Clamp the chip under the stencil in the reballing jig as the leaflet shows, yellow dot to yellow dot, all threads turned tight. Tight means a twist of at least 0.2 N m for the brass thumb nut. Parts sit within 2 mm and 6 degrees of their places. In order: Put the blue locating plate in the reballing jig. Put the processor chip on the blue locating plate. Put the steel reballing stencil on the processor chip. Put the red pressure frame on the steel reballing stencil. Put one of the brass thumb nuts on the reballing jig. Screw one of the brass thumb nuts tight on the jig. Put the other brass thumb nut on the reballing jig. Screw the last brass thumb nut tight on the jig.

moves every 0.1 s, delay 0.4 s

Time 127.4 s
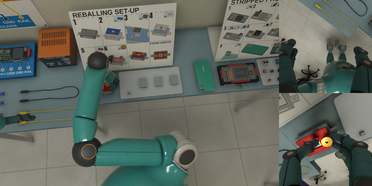C574 R463736335499600500597501477030t500476645i512523647m488523647e458679260 L396680276500600500582499558126t500575645i512426647m488426647e378657212

R501500499501445500500
R501500499500449499500
R501500499500468499500
R500500500500488500500
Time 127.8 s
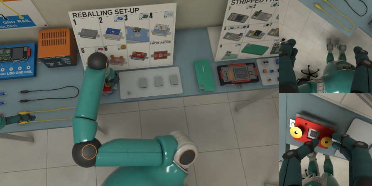C574 R463736335499600500583500555030t500476645i512523647m488523647e458678260 L396680276500600500582500558126t500575645i512426647m488426647e378657212

hold
hold
Rt500505500i500495500m500494500
R500500500500502500500
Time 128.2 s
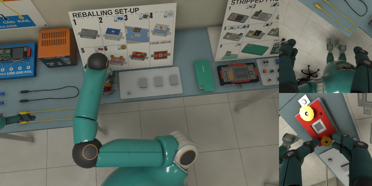C574 R464736334500600500538500592030t500476645i512523647m488523647e459676259 L396680276500600500582499558126t500575645i512426647m488426647e378657212

R500500500500503500500t500505500i500495500m500494500
R500500500500506500500t500505500i500495500m500494500
R500500500500524500500t500505500i500495500m500499499
R499500500500544500500t500501500i500499500m500497499e498506500
R499500501499553500500t500509496i500494497m500491496
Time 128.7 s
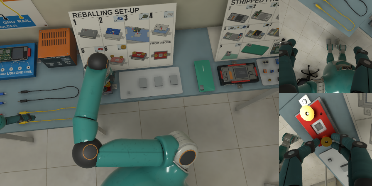C574 R463736334500600500539500592023t500479645i512519647m488519647e459676259 L396680276500600500582500558126t500575645i512426647m488426647e378657212

R499500501499555501500t500517492i500488495m500484494e498505502
R499500501500556500500t500519491i500486494m500483493e499503501
R500500501500556500500t500520490i500485494m500482493
R500499501500555500500t500522489i500483493m500480492e499503501
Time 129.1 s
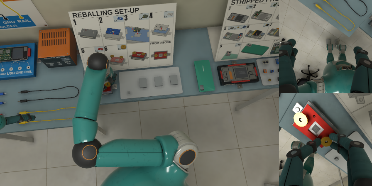C574 R463736334500600500568500573018t500482646i512516647m488518647e459678259 L396680276500600500582499558126t500575645i512426647m488426647e378657212

R500499501499555501500e500499501
R500499501500555501500m500481492e500499502
R500499501500556500500i500484493e500500501
R501499501500556500500e500500501
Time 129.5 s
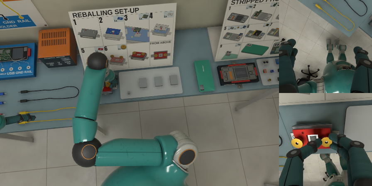C574 R463737335500600500600500499014t500484645i512515646m488516646e458680260 L396680276500600500582500558126t500575645i512426647m488426647e378657212

R501499501499555501500e500500501
R501499501500555501500e500500501
R501499501500556500500e500500500
R501499501500556500500e500500500
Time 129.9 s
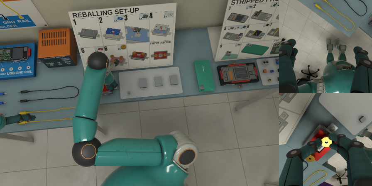C574 R463737335500600500568500426014t500484645i512514646m488516646e458680260 L396680276500600500582500558126t500575645i512426647m488426647e378657212

R501499501499556500500e500500501
R501499500500556500500e500500500
R501499500500556500500e501497498
R501499500500556500500e501497499
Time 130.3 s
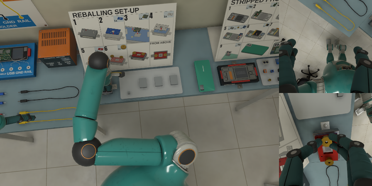C574 R464737335500600500492500400014t500484645i512515646m488516646e458680261 L396680276500600500582499558126t500575645i512426647m488426647e378657212

R501499500500556501500e501498500
R500499500500556500500e501497499
R500499500499556500500e501497501
R500499500499556501500e501497501
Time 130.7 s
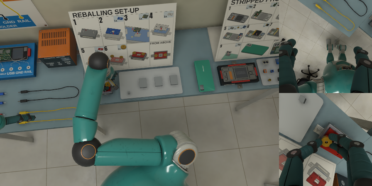C574 R464737335500600500421500438014t500484645i512515646m488516646e458680260 L396680276500600500582499558126t500575645i512426647m488426647e378657212

R500499500500556500500e500500498
R500499500500556500500e500500498
R500499500500553500500e501498499
R500499501500534500500
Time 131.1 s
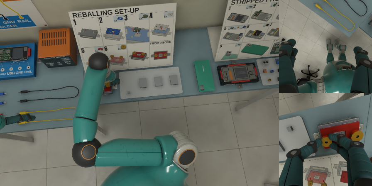C574 R464737334500600500401500515014t500484645i512514646m488516646e458679260 L396680276500600500582499558126t500575645i512426647m488426647e378657212

R501499501
R501499501500503500500
hold
Rt500517492i500489496m500484494
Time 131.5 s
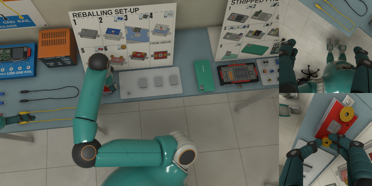C574 R464737334500600500442500581014t500484645i512514646m488516647e458679259 L396680276500600500582499558126t500575645i512426647m488426647e378657212

Rt500506498i500496499m500494499
Rt500499500i500501500m500501500
Rt500498500i500502500m500502500
Rt500498500i500504500m500503500
Rt500497500i500505500m500504500
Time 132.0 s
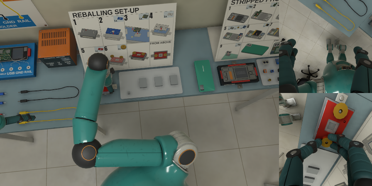C574 R464737334500600500451500587015t500484645i512513646m488517647e458679259 L396680276500600500582499558126t500575645i512426647m488426647e378657212

Rt500487500i500515500m500511499
Rt500480500i500523500m500518500
Rt500484500m500515500
Rt500492500i500510500
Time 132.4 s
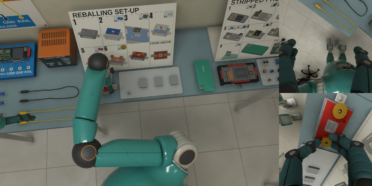C574 R463736334500600500452500588020t500480645i512515646m488519647e458679259 L396680276500600500582499558126t500575645i512426647m488426647e378657212

hold
hold
hold
hold
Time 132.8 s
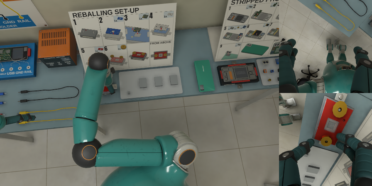C574 R464736334500600500452500588055t500463645i512535646m488535647e458679260 L396680276500600500582500558126t500575645i512426647m488426647e378657212

R500498500
R500491500
R501482500e501497500
R502470498e502494500
R504461495
R510459486
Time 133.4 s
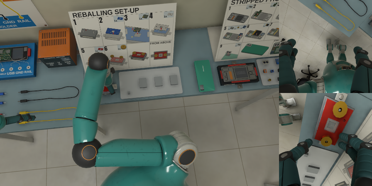C574 R464736334500600500452500588060t500461646i512538646m488538647e458679260 L396680276500600500582500558126t500575645i512426647m488426647e378657212

R513470484e503494490
R508486490
hold
hold
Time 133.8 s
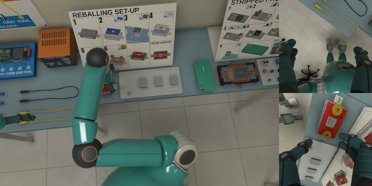C574 R465724333500600500452500588060t500461646i512538646m488538647e459676259 L396680277500600500582499558126t500575645i512426647m488426647e378657212

hold
R500500500
hold
hold
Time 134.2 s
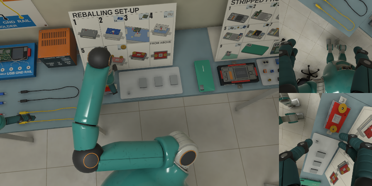C574 R468716329499600500452500588060t500461646i512538646m488538647e460674256 L396680276500600500582499558126t500575645i512426647m488426647e378657212

hold
hold
hold
hold
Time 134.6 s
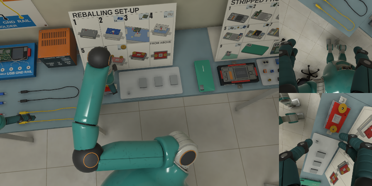C574 R468716329500600500452500588060t500461646i512538646m488538647e460674256 L396680276500600500582499558126t500575645i512426647m488426647e378657212

hold
hold
hold
hold
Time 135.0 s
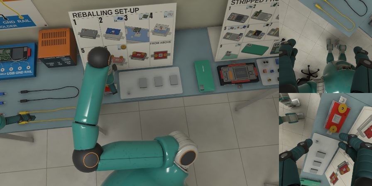C574 R468716329500600500452500588060t500461646i512538646m488538647e460674256 L396680276500600500582499558126t500575645i512426647m488426647e378657212

done
